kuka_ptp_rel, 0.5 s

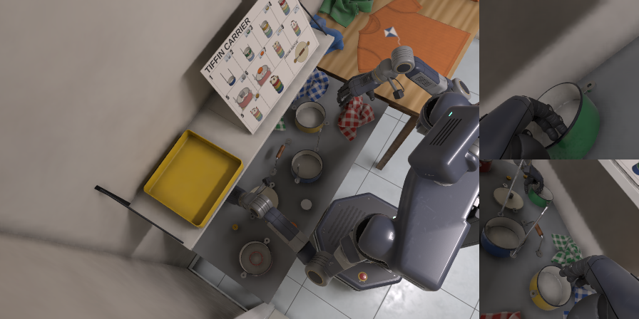R joints 89 55 -63 127 83 -95 -14, 346 -265 243, 0 0 -100, 76 65 0, 96, tips 15 -12 123, 21 106 124, 4 106 125, -13 107 122, -28 104 102. L joints 52 28 -63 84 13 -48 16, 597 253 42, 23 1 -97, -97 -2 -23, 36, tips 15 -21 124, 24 -72 126, 6 -72 125, -10 -41 66, -22 -40 59. Torso joints 612. Base. Camera 207 446 1484, 29 -21 -93, -82 -55 -13

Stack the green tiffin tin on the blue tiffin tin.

L: PTP_REL {A1 -0.02, A2 -0.26, A3 -0.03, A4 -0.49, A5 -0.17, A6 0.60, A7 -0.08}
L: GRIP(24.4)
L: SET_thumb({thumb_x 0.1, thumb_y -6.0, thumb_z 0.2})
L: SET_index({index_x -0.1, index_y 6.2, index_z 0.0})
L: SET_middle({middle_x 0.1, middle_y 5.2, middle_z 0.3})
